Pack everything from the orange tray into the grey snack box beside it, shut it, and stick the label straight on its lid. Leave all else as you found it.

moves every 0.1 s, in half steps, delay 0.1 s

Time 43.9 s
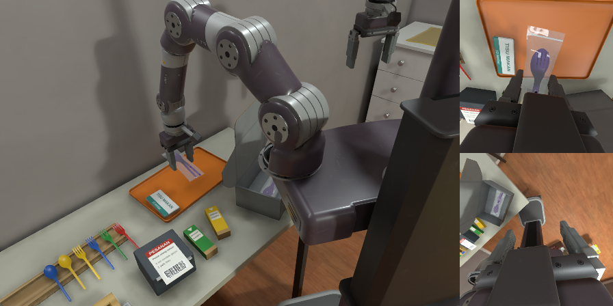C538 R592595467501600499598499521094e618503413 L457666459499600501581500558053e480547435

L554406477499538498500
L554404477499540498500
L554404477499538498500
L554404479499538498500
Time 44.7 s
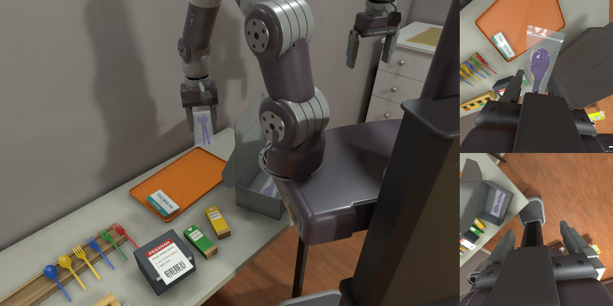C538 R592595467501600499598499521094e618504413 L480625451499600501600501503053e508512413

L581436477499538498500
L593452476498536499500
L601470475498536499500
L604490478499534498500
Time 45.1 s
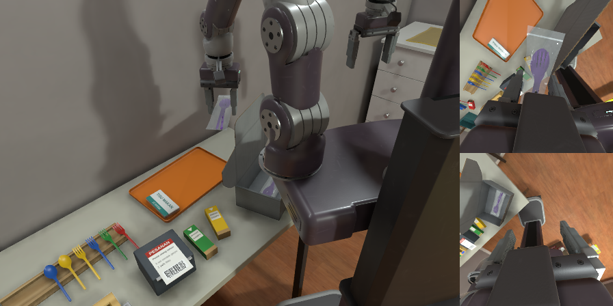C538 R592595467501600499598499521094e618504413 L497613446499600500597501476053e522505401

L605508482499530498500
L597534489499524496500
L585558497499520496500
L565578507499514498500
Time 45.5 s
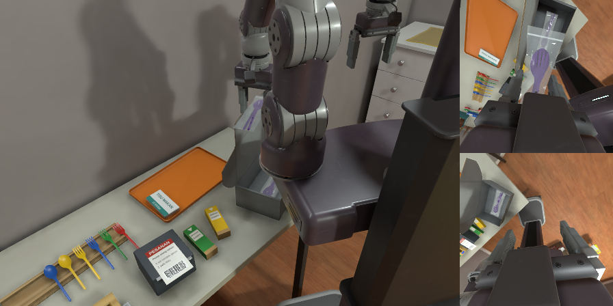C538 R592595467501600499598500521094e618504413 L516615443499600500591501459053e526505399

L545592516501508498500
L531600520
L524602522
L522602523
